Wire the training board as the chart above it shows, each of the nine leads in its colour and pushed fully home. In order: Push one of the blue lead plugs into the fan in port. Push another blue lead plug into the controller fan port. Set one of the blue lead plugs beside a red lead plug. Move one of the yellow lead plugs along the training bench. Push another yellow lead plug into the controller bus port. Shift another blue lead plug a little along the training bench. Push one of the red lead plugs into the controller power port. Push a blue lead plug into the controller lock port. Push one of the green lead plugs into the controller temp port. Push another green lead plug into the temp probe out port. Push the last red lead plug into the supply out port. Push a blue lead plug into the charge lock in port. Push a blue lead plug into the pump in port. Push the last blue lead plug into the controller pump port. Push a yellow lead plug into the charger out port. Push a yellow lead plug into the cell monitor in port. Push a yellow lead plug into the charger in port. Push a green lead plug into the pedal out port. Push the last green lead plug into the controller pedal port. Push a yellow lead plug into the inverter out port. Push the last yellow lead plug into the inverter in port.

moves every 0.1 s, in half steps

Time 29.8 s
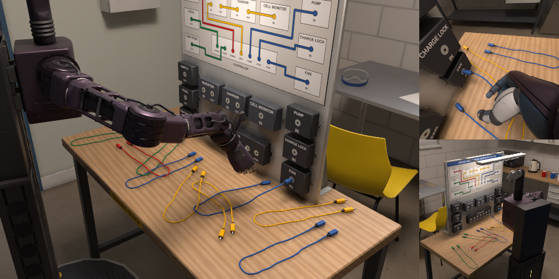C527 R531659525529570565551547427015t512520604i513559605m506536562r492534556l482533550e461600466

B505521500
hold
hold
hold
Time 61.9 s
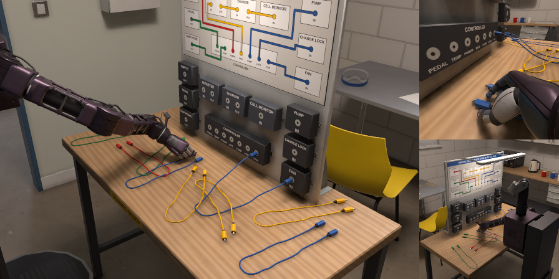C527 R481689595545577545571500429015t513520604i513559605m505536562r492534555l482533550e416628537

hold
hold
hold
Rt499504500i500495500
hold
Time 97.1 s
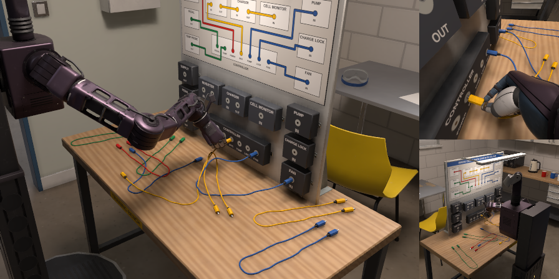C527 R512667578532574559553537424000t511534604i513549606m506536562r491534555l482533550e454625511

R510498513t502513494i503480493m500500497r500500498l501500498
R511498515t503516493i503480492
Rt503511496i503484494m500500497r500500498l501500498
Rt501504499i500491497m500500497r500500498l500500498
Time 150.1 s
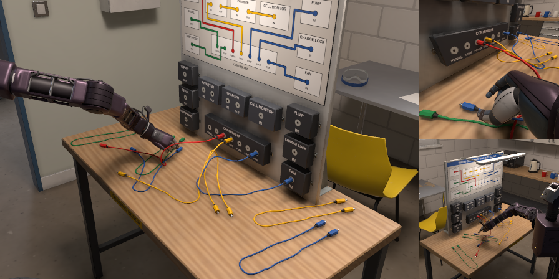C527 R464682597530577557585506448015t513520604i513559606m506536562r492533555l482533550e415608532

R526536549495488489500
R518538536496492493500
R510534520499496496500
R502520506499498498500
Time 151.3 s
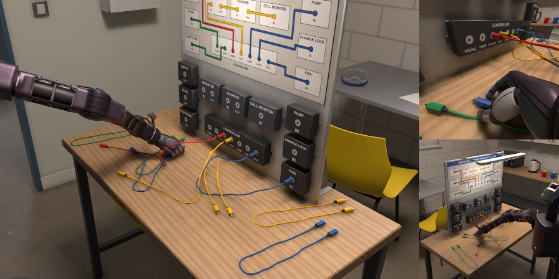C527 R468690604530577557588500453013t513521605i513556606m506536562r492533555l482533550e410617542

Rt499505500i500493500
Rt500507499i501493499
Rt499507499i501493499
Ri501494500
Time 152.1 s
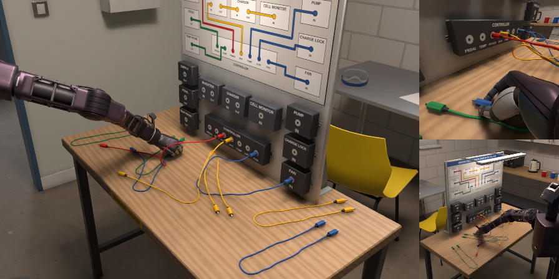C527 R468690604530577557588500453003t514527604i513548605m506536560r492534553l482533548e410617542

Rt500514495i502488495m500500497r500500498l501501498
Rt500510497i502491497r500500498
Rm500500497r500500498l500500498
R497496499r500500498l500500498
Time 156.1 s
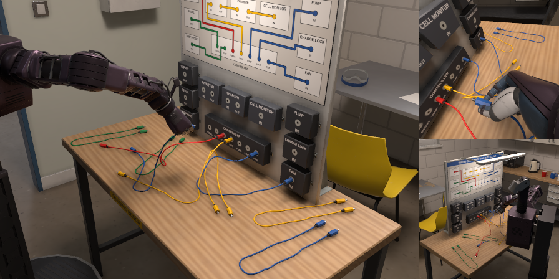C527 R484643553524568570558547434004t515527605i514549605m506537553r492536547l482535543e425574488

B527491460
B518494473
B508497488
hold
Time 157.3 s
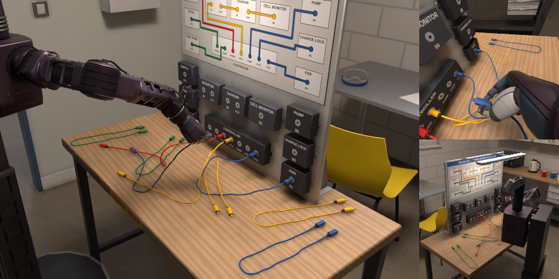C527 R497650548534572560558534426004t515527605i514548605m506537553r492536547l482535543e432580489

R577566524467502475500t500515495i502486494
R575566527469502474500t501517494i503484493
R576564529469500476500t501520492i503482492
R574556529473500479500t502522491i503480490
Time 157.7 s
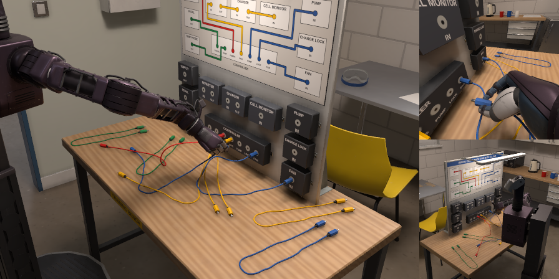C527 R513663553546577545561509421003t513528604i517548605m506537553r492536547l482535543e441596502

R564542530481502485500t502522491i501479490
R549524529489502491500t504522491i501478489
R527508519t505522491
hold
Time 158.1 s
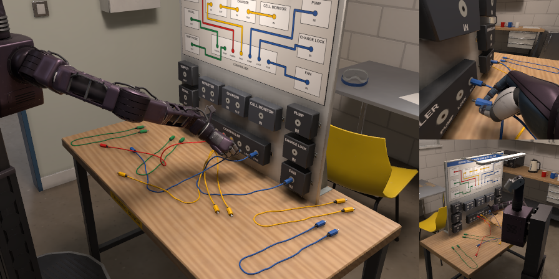C527 R522668557550577539561501421003t513527604i514548605m506537553r492536547l482535543e444606513

R501498502t504519493i503482492
Rt502512496i501489496
R499498503499500498500t501510497i501492497
R498498501
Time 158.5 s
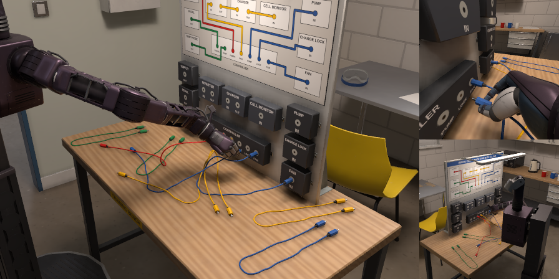C527 R522667558551577539561500421003t515527604i513549605m506537553r492536547l482535543e444606514

Ri502491497
Rt501510497
hold
hold
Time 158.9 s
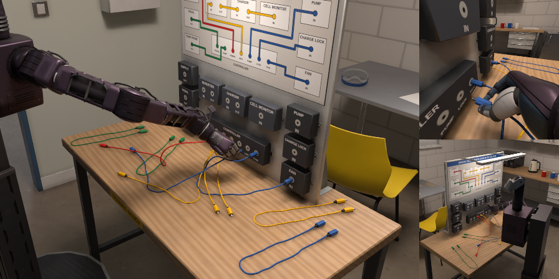C527 R522668557551577539561500421004t515527604i514549605m506537553r492536547l482535543e444606514

hold
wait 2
R517498514496498508500i501489496
R532498523492496513500t500511496i501488495
R531498524
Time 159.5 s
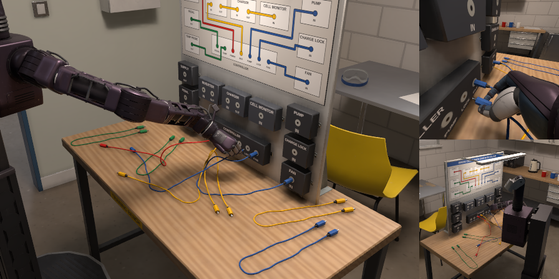C527 R524668559548579538561500421003t515527604i514549605m506537553r492536547l482535543e445607518

R517498516t501515495i503486495
R509496508t501513496i502489496
R504496507
R503496510t501512496
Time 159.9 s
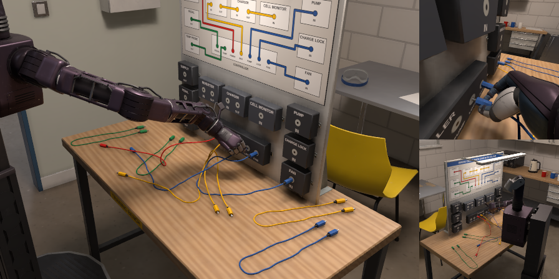C527 R528667562546581537562500422003t514527604i514548605m506537553r492536547l482535543e446609522

R504496511t501513496i502487495
R506496513t502516495i503485494
R505498515t502518493i503482492
R505498517500500500500t503521492i503479490
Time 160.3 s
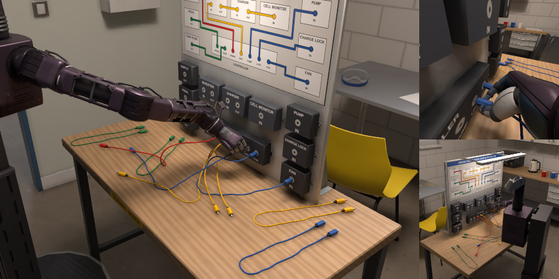C527 R529667563546581536562500421003t513528604i516549605m506537553r492536547l482535543e446609523

R505498517t504523490i502476487
Rt506525489i502474486
R503500516
Rt508525489i505475487
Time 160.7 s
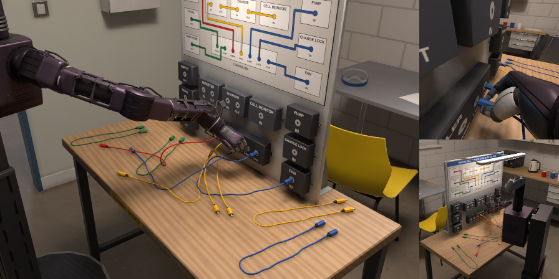C527 R529667563546581535561500421002t511528604i513549605m506537553r492536547l482535543e447609525

hold
hold
R500500506t507520492i504479491
R498500501t503508498i502492497
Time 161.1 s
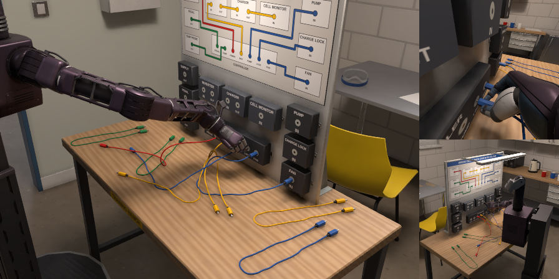C527 R529667563546581536561500421002t511528604i513549605m506537553r492536547l482535543e447609524

R498504501500502500500t500499500i500501500
R496506501500504500500t500497500i500503500
R480506489500506500500t500495500i499504500
R465502475500508500500t500495500i499505500m500498503r500500501l500500502
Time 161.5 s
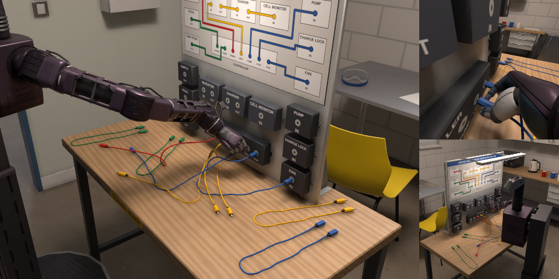C527 R528668563546581535560500420007t511525604i513553605m506537553r492536547l482535543e446609523

R469498476t501497501i499505500m500499506r500498505l500498504
Rt501499500i500503500r500499504l501497504
R496498499r500499505l501499504
Rt501500500m499500502r500499504
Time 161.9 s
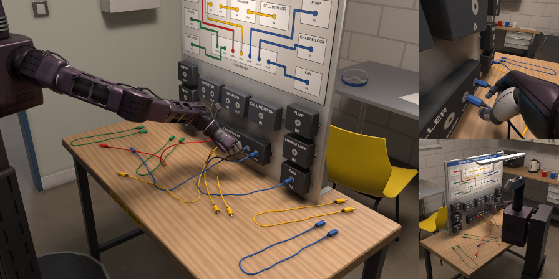C527 R524668560547581534558500418012t512522604i513557605m506536558r492534551l482533547e446608519

Rr500499504l500500501
R498500501t501504500i500495500m500500504l500499502
R496502501
R496502501t500504500i500495500m500501502
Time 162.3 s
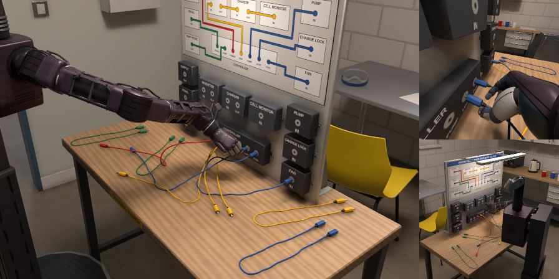C527 R524668560547581534558500418007t513525604i513554606m506536562r492533555l482532550e446608519

Rt500503500i501494500
Rt500503500i501495500
Rt500504500i501494500
R501498502t500504500i500494500e504494505
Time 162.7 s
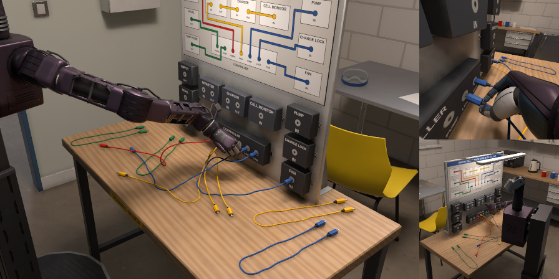C527 R524668560547581534558500418001t513528604i514548606m505537562r492533555l482532550e446608519

R504496505t500504500i500494499
R507494508t500503499
R506494513t502509497i502490496m500500498r500501498l500501498
R507496517t503515494i503485493m500500497r500500497l501500498
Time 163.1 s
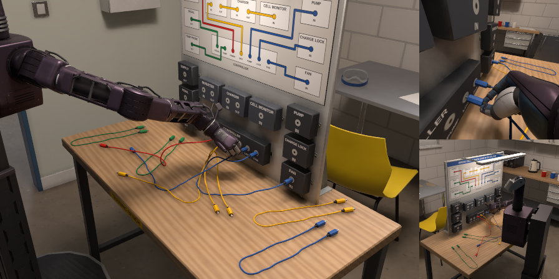C527 R525668560547582533557500418000t512530604i514546606m505537562r492534555l482533550e446608520

R510498520t503517493i503482491l501500498
R510500520t502517493i503480491m500500497r500500498l501500498
Rt502516494r500500498l501500498
Rm500500497r500500498l500500498
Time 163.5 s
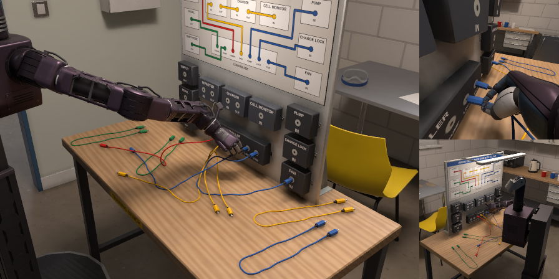C527 R526667560548582532557500418000t511533603i514546606m505537558r492534552l483533547e446608522

Ri503480491r500500498l500500498
hold
Rm500500498r500500498l500501498
hold
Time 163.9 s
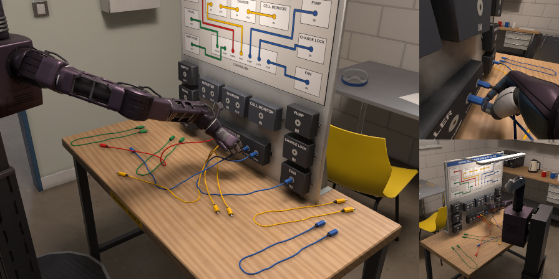C527 R526667561548582533557500418000t511533603i513546606m505537555r492533549l482533544e446608522

R502498512t503513495i503482492l500500499
R500498506t502504498i501493496m500500502r500500501l500500501
R501498504t501492500i499506499m500500504r500500503l500499503
R501498502t501488501i499512500m500500507r499502505l500499506
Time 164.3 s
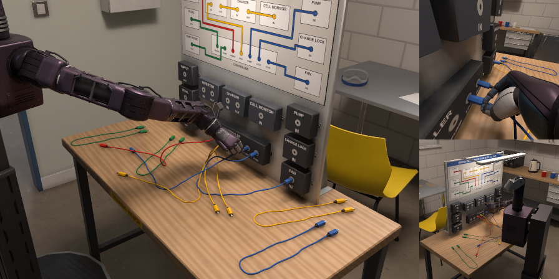C527 R526667561547582533557500418001t512529603i513549605m505537558r492533551l482533546e446608522

R490496495t501487501i499513500r499501504
R473492481503500501500i499510500m500499503r500501503
R455486464511500507500t500497500i500503500m500500501
R440478449524500516500i500499500r500500501
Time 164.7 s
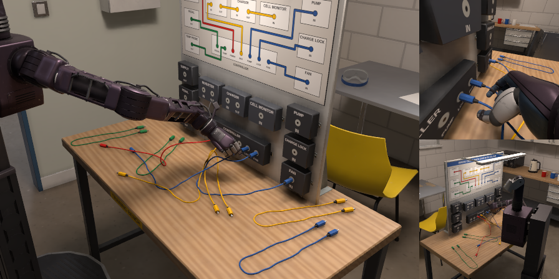C527 R521666556545581537557505418017t513519604i513560605m505536562r492535555l482532550e445605515

R432476444535500525500t500501500r500499501
R430476442542500529500
R435478447542498529500
R444480455537498526500
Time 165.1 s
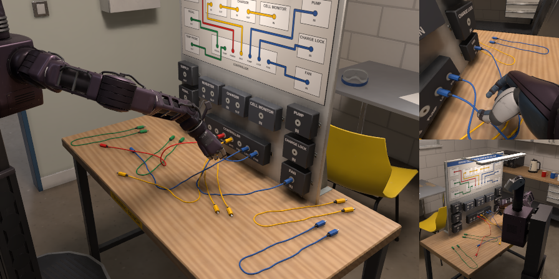C527 R508661546531575558554536424015t513520604i513559605m505537562r492534556l482532550e439591498

R459484469527500521500
R476490484516500512500
hold
hold
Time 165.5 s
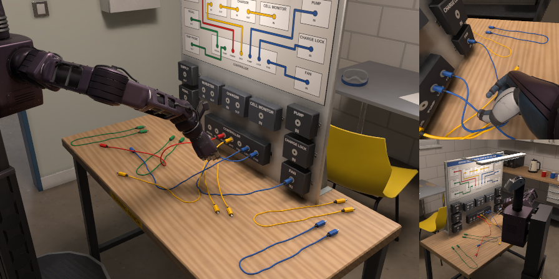C527 R504660543526571565551547428015t513520604i513559605m505537562r492534556l482532550e435585493

hold
hold
B495507499
B487519499
B480531498
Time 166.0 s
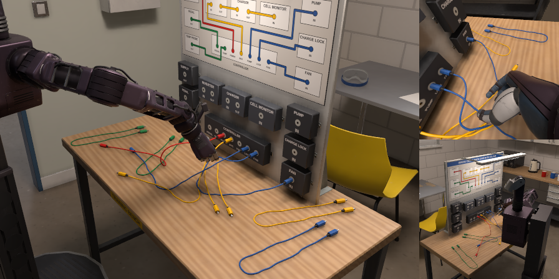C527 R501661543525571565550548428015t513520604i513559605m505537562r492534556l482532550e431585493

B477535497
B479531498
B487520499
hold
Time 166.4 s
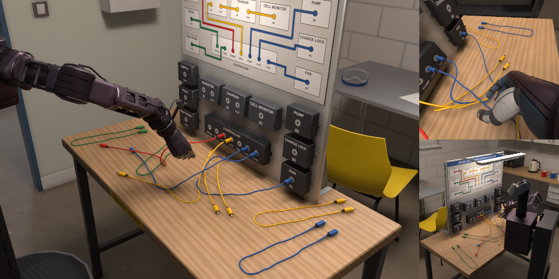C527 R483658543527571565551547428015t513520604i513559605m505537562r492534556l482532550e416585493

hold
hold
hold
hold
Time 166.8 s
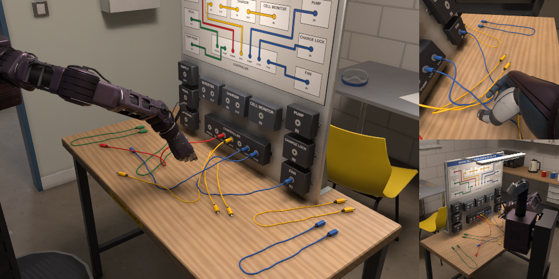C527 R485660543526571565550548428015t513520604i513559605m505537562r492534556l482532550e416585493

hold
hold
hold
R487500525497494499500
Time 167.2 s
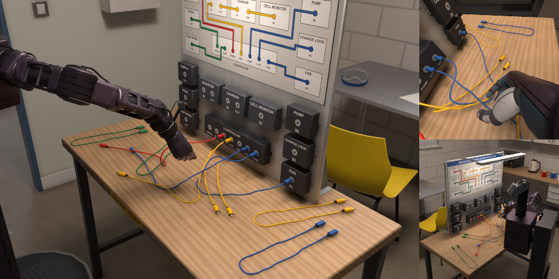C527 R484660543526571565550547428015t513520604i513559605m505537562r492534556l482532550e416585493

R472498553496488495500
R462498579495482491500
R456498593493478492500
R452500603493476492500
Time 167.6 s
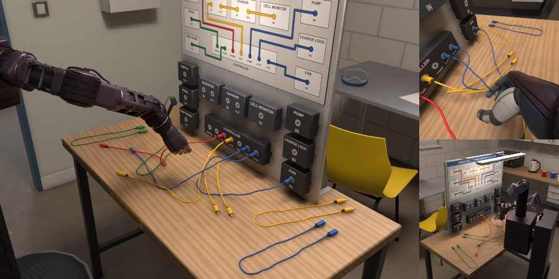C527 R479660553523572565558543431015t513520604i513559605m505537562r492534556l482532550e417588496

R451500605495474489500
R451500603495474489500
R451500603495476489500
R449500604495476489500
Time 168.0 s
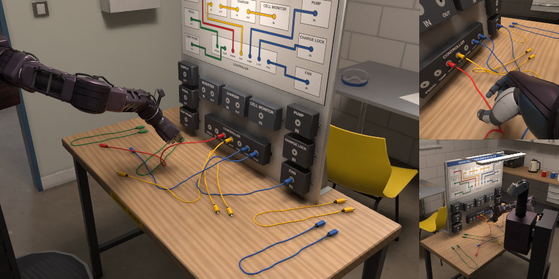C527 R468660576516574566573535442015t513520604i513559605m505537562r492534556l482532550e421595503

R451500603496474489500
R452502603496474489500
R457508604496476489500
R474528598495480485500e515552575
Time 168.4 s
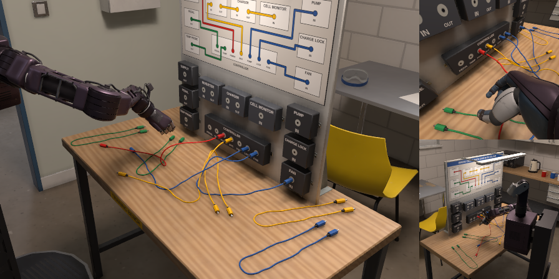C527 R460660594511574566584529453015t513520604i513559605m505537562r492534556l482532550e425605514

R495548592494484481500
R519568576493490479500
R532578557492496482500
R535572539493500483500
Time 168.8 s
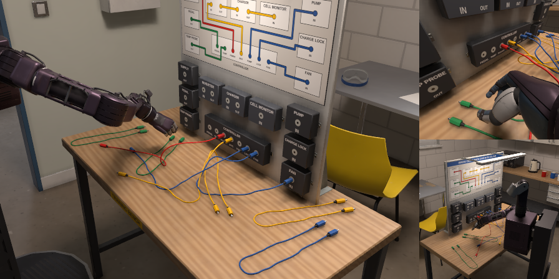C527 R461673612515576563591515461015t513520604i513559605m505537562r492534556l482532550e426617530

R527554527494500487500
R514532512498500492500
hold
hold
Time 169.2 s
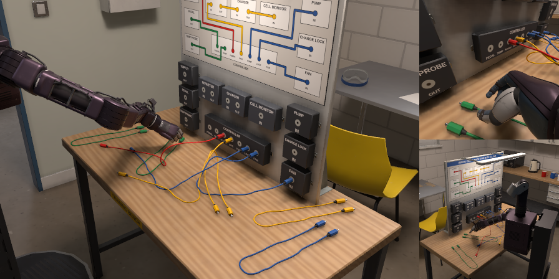C527 R465680616519577561592508461015t513520604i513559605m505537562r492534556l482532550e424622536

hold
R500498500
hold
hold
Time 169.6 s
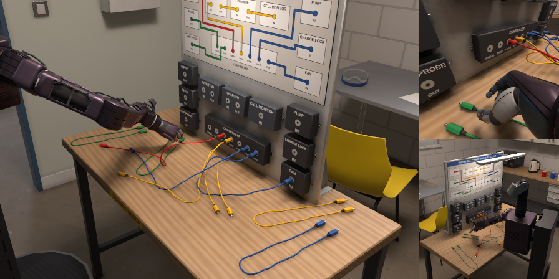C527 R466680615519577561591508461015t513520604i513559605m505537562r492534556l482532550e424622536

R503506516498500494500
R510516532497498490500
R516530545496498489500
R519536547495498489500e484522564
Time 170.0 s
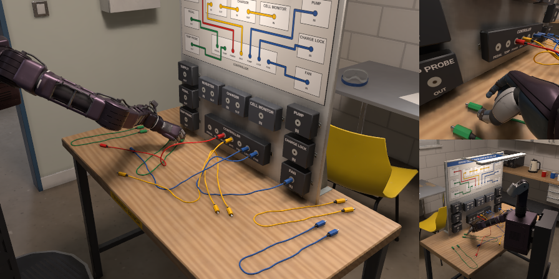C527 R468684622523576560592503461015t513520604i513559605m505537562r492534556l482532550e423625542

R513538536
R507530521499500496500
R500520508
hold
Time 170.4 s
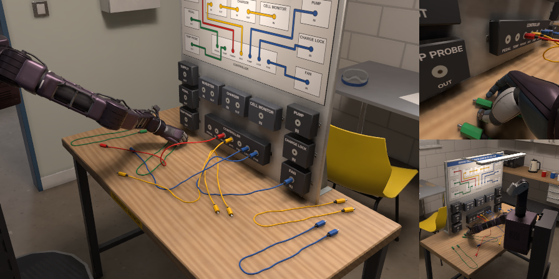C527 R470690626525577559592500462015t513520604i513559605m505537562r492534556l482532550e420629550

R497500499
hold
Ri500499500
Rt500505499i501494499m500500499r500500499l500501499
Ri501495499m500500497r500500497l501500498
Rt499499500i499501500m500500501r500501500l501500500
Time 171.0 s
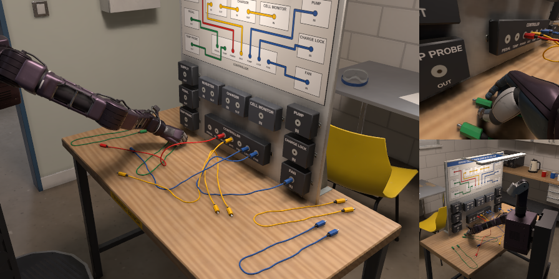C527 R470690626525577559592500462010t513523604i514555605m505537561r492534554l482533549e420629550

Ri499504501r500500501l500500501
R497498499m500500502
Rt500497501
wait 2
Rt500505500i500494500
